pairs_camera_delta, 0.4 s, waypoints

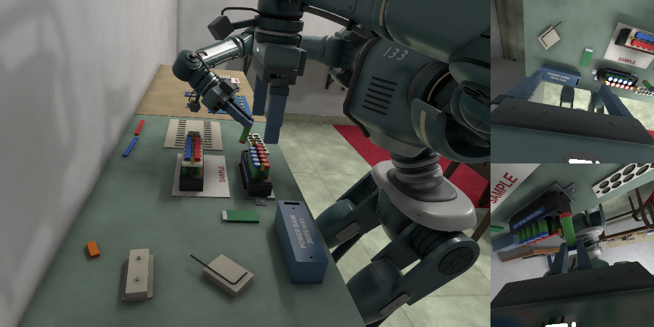R 6 -110 860, 74 66 11, 25 -43 87, 17. L 31 -69 527, -11 88 46, -12 -47 88, 110. Base. Camera 417, 11 -88 -46

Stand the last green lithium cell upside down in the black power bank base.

R: position x=-2 y=+19 z=-40 rotation rx=-3.6 ry=+4.5 rz=-12.2 grip=-6 | L: position x=+0 y=+0 z=+0 rotation rx=+0.1 ry=+0.0 rz=+0.0 | base forward=+0 left=+0 turn_left=+0.0
